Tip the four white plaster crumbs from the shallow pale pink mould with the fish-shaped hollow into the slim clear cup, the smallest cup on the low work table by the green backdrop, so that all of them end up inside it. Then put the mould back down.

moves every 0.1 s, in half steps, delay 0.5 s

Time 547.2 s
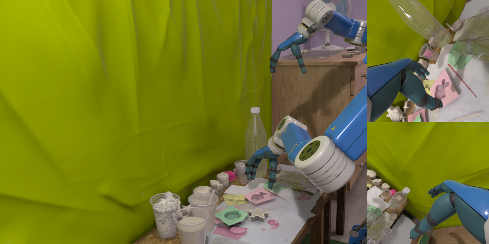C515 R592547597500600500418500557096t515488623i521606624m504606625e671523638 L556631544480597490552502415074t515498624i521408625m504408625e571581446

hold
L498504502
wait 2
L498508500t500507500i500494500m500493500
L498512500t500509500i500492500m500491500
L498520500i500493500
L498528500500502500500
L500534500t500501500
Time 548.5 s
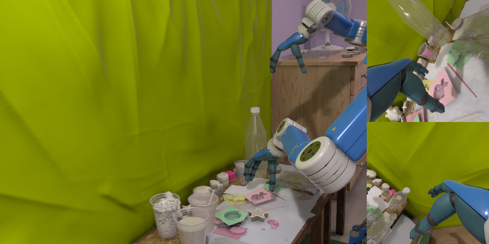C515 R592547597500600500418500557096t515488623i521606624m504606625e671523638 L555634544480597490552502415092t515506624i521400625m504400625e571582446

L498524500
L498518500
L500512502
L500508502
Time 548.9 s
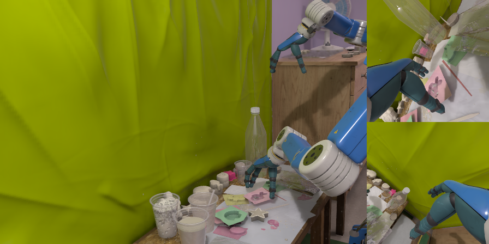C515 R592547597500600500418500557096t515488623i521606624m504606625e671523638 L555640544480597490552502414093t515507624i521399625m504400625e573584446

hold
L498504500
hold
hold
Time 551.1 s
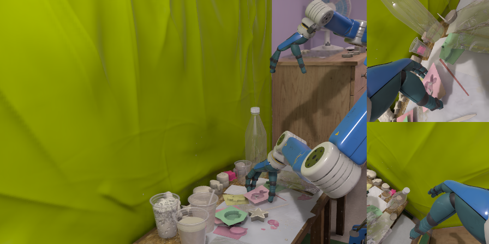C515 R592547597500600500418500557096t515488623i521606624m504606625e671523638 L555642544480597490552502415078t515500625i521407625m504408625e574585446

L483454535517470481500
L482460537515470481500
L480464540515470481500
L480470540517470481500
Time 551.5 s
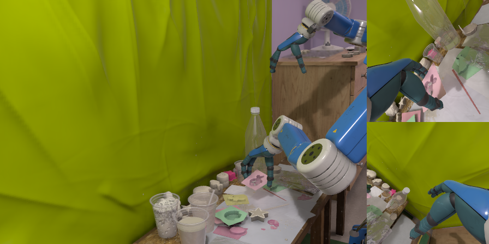C515 R592547597500600500418500557096t515488623i521606624m504606625e671522638 L554630548491600497565503424078t515500625i521407625m504408625e572583447

L480476540517470481500
L480480540517470481500
L480484542517472481500
L482490537516474483500
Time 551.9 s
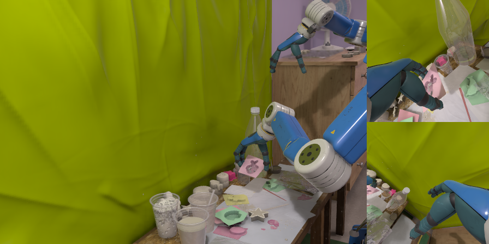C515 R592547597500600500418500557096t515488623i521606624m504606625e671523638 L551620555504600508580502440078t515500625i521407625m504408625e572585454

L483494531514476486500e504506524
L484498527512478488500
L487500522510482488500
L490502516507488491500
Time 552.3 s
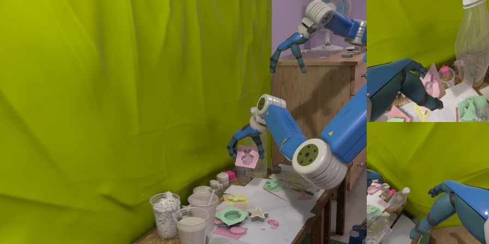C515 R592547597500600500418500557096t515488623i521606624m504606625e671523638 L548614564514596522591496458078t515500625i521407625m504408625e574588462

L494504511505492495500
L495504507504494497500
hold
hold
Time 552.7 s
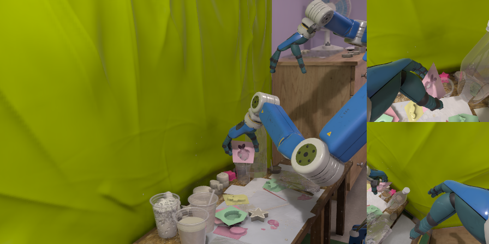C515 R592547597500600500418500557096t515488623i521606624m504606625e671523638 L545612570520592534596490473078t515500625i521407625m504408625e575589468

hold
hold
hold
hold
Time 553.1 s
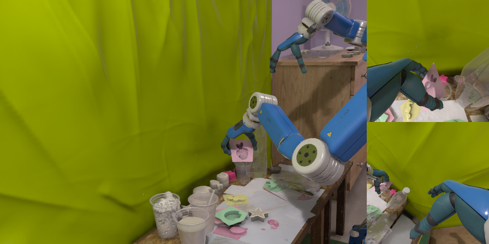C515 R592547597500600500418500557096t515488623i521606624m504606625e671523638 L544612572521590538597487478078t515500625i521407625m504408625e576590471

L498504500
hold
hold
L500504512505500495500t499496500
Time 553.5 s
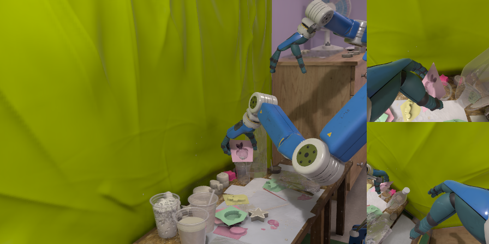C515 R592547597500600500418500557096t515488623i521606624m504606625e671523638 L544612572521590538597487478078t515500625i521407625m504408625e576590471

L500506522513500492500
L501508530522500488500
L501508534528502485500
L501506532530502483500
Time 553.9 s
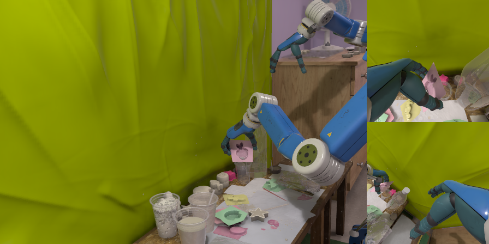C515 R592547597500600500418500557096t515488623i521606624m504606625e671523638 L544612572521590538597487478078t515500625i521407625m504408625e576590471

L502508528530500483500
L501508518530500485500
L501508508532500485500
L498508502532500485500
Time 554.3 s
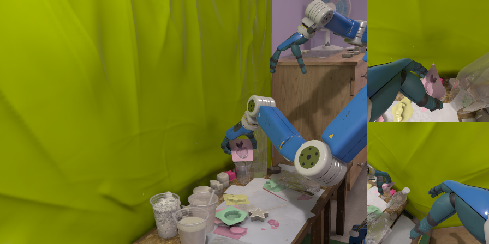C515 R592547597500600500418500557096t515488623i521606624m504606625e671523638 L545613577526584547596483476078t515500624i521407625m504408625e578591472

L498508498532500485500
L496508499532500487500
L497508496532500487500
L495508495532500485500e517508467
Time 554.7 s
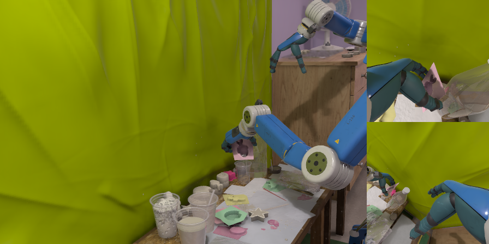C515 R592547597500600500418500557096t515488623i521606624m504606625e671523638 L546613582536569563593478471078t515500624i521407625m504408625e582595471

L495508493532500485500e513504468
L494510491530500485500
L494510489530500485500t501496501i500503501
L492510489532500485500
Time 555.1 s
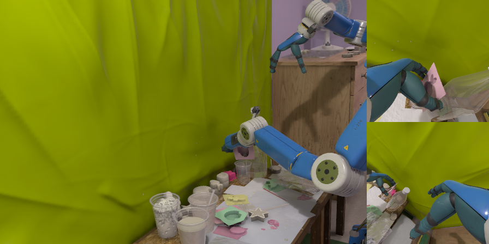C515 R592547597500600500418500557096t515488623i521606624m504606625e671523638 L546613583542549577591476466078t515500624i521407625m504408625e587598467

L492512489532500485500
L492510491530498485500
L492510491530498487500
L492510491528500487500
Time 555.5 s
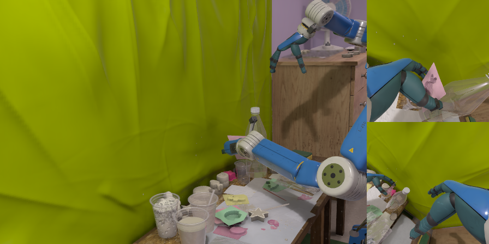C515 R592547597500600500418500557096t515488623i521606624m504606625e671523638 L546613581546527585588475461078t515500624i521407625m504408625e589598462

L492510491526500488500
L495510493523500490500
L495510495519500493500
L495506497513500494500
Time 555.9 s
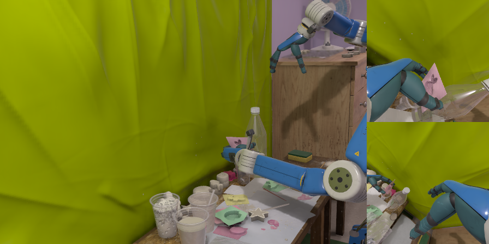C515 R592547597500600500418500557096t515488623i521606624m504606625e671523638 L545613579546503589586475456078t515500625i521407626m504408625e593600462

L496506499509500494500
hold
hold
hold
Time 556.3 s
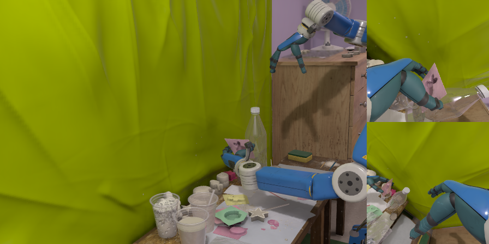C515 R592547597500600500418500557096t515488623i521606624m504606625e671523638 L544613577546484587584477451078t515500625i521407626m504408625e600604469

hold
hold
hold
L496506501
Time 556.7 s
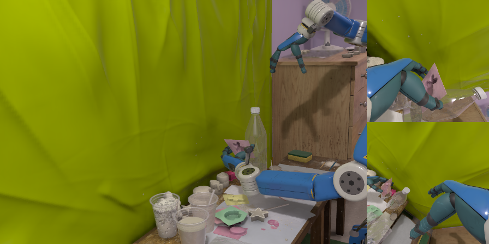C515 R592547597500600500418500557096t515488623i521606624m504606625e671523638 L543613577545477586584477450078t515500625i521407626m504408625e602604472

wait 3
L497500496493502507500e491500467
L494496491486506516500
L494494485481508523500
L495492483478510528500
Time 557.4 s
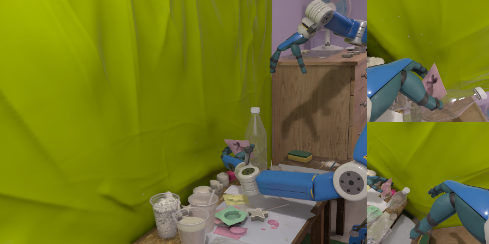C515 R592547597500600500418500557096t515488623i521606624m504606625e671523638 L543613577545478586584477450078t515500625i521407626m504408625e602604472

L497492480474510528500
L498492478473510531500
L500494478475510530500e459472432
L502496477475510530500
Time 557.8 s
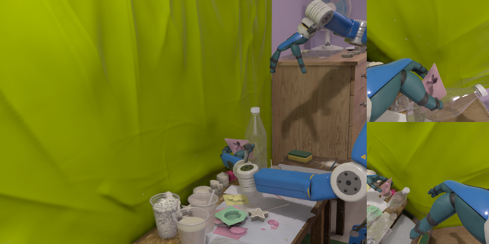C515 R592547597500600500418500557096t515488623i521606624m504606625e671523638 L543612575549486586584480449078t515500625i521407626m504408625e599603469

L504500477475510530500
L506502477475510530500
L507504479474510528500
L509506478474512528500
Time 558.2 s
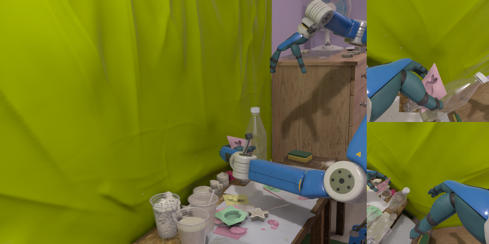C515 R592547597500600500418500557096t515488623i521606624m504606625e671523638 L543611571555513583584488447078t515500625i521407626m504408625e592600459

L509508478475512530500
L511510478473510531500
L511512478475510530500
L513516478474510528500
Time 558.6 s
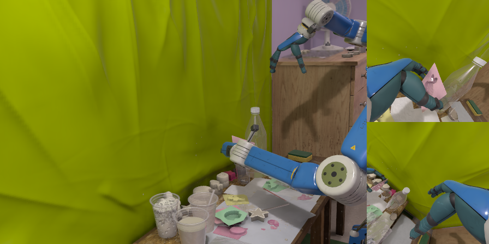C515 R592547597500600500418500557096t515488623i521606624m504606625e671523638 L545611566555539574582496442078t515500625i521407626m504408625e584594449

L511520478474510528500
L513522480473510531500
L513524480473510531500
L513524482475510530500
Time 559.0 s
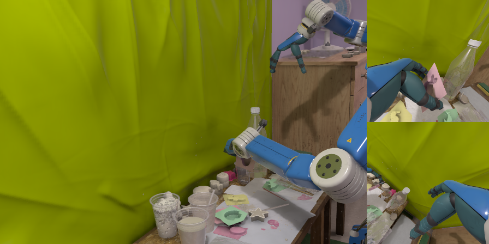C515 R592547597500600500418500557096t515488623i521606624m504606625e671523638 L547613561549563561577502437078t515500625i521407626m504408625e578588443

L513528482474510528500
L516530483472510529500
L514534484473510531500
L514536486475512530500
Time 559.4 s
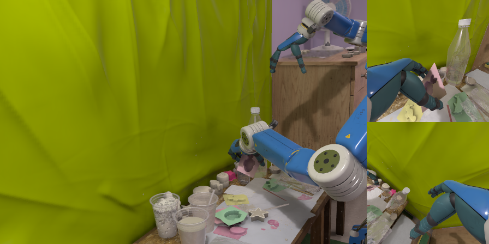C515 R592547597500600500418500557096t515488623i521606624m504606625e671523638 L549618555537582544572506431078t515500625i521407626m504408625e576584440

L514540486475512530500
L512540486473510531500
L510542488472510529500
L511544490474510528500
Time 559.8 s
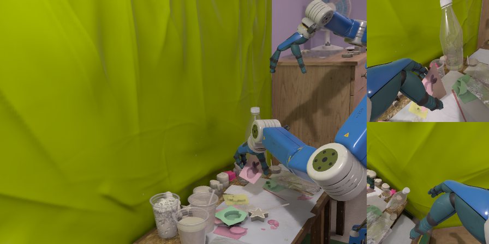C515 R592547597500600500418500557096t515488623i521606624m504606625e671523638 L552623551520594526565507425078t515500625i521407626m504408625e575584440

L509546491476508528500
L509546492478508526500
L505542495484506517500
L501540496
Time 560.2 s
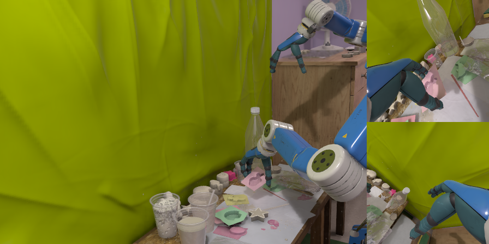C515 R592547597500600500418500557096t515488623i521606624m504606625e671523638 L554631547500600507558506419078t515500625i521407626m504408625e576585441

L500532498
L500524498500500500500
hold
hold
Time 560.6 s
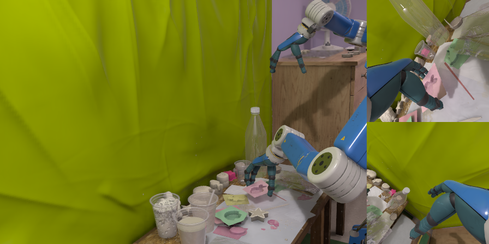C515 R592547597500600500418500557096t515488623i521606624m504606625e671523638 L555639544482598492552502415078t515500625i521407626m504408625e578588445

L498504502
hold
hold
hold
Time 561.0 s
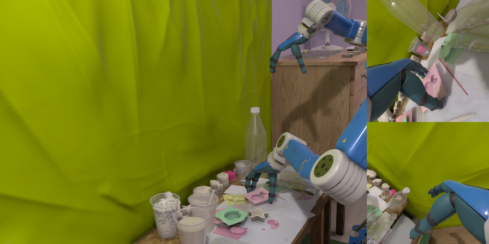C515 R592547597500600500418500557096t515488623i521606624m504606625e671523638 L555644543480597490552502414078t515500625i521407626m504408625e579589446

hold
hold
L500502500
hold
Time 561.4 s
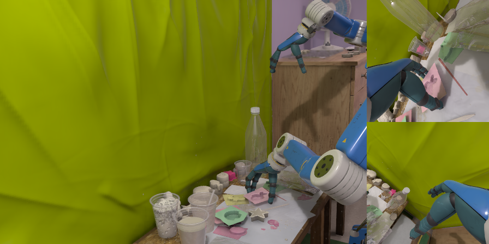C515 R592547597500600500418500557096t515488623i521606624m504606625e671523638 L555645544480597490552502414078t515500625i521407626m504408625e580589446

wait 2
Lt501496500i499502500
Lt500498500i500501500m500501500
Lt500501500i500499500m500499500
Lt500503500i500497500m500497500
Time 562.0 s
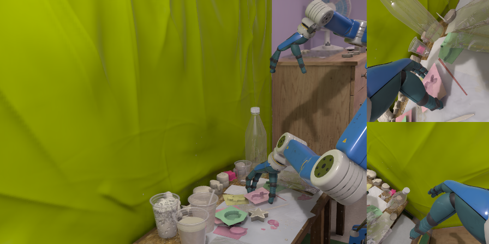C515 R592547597500600500418500557096t515488623i521606624m504606625e671523638 L556644543480597490552502414078t515500625i521407626m504408625e580589446

Lt500505500i500495500m500495500
Lt500510499i500491499m500487500
Li500492499
Lt500505499i500495499
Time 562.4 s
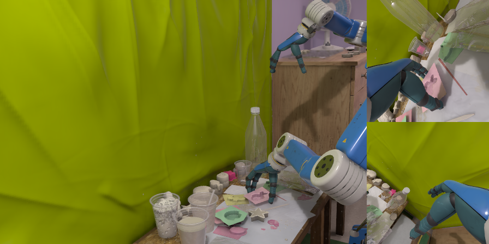C515 R592547597500600500418500557096t515488623i521606624m504606625e671523638 L556644543480597490552502414078t516500625i521406626m504408625e580589445

hold
Lt500501500
hold
hold
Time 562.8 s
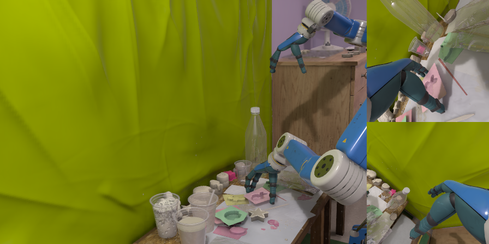C515 R592547597500600500418500557096t515488623i521606624m504606625e671523638 L556644543480597490552502414096t515509624i521398625m504398626e580589445

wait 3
L498494500
L498482500
L500462500
L504446499
L510434498
L515430495e482480489
L519436493e484480490
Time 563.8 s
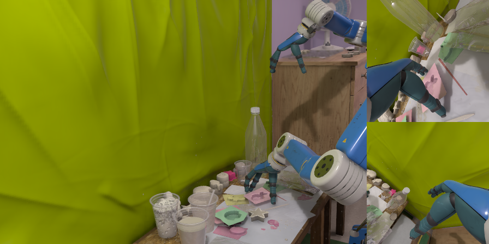C515 R592547597500600500418500557096t515488623i521606624m504606625e671523638 L556644543480597490552502414096t515512623i521395624m504394625e579589445

L523444492
L525458492
L525468492
L519480495
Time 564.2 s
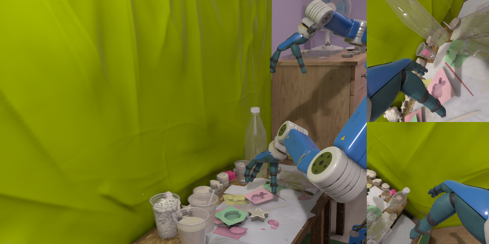C515 R592547597500600500418500557096t515488623i521606624m504606625e671523638 L557633543480597490551502414096t515512623i521395624m504394625e577587444

L514488496
L508496499
hold
hold
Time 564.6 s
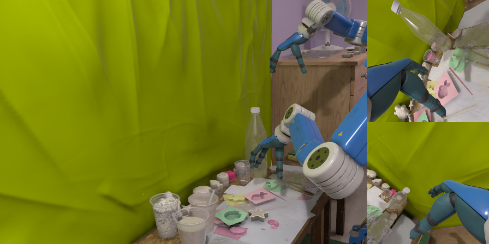C515 R592547597500600500418500557096t515488623i521606624m504606625e671523638 L561621541480597490551502414096t515512623i521395624m504394625e575584444

hold
L498502500
hold
hold
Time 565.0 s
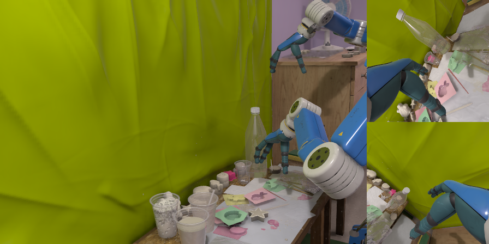C515 R592547597500600500418500557096t515488623i521606624m504606625e671523638 L565617540480597490552502414096t515512623i521395624m504394625e575584443

hold
hold
hold
hold
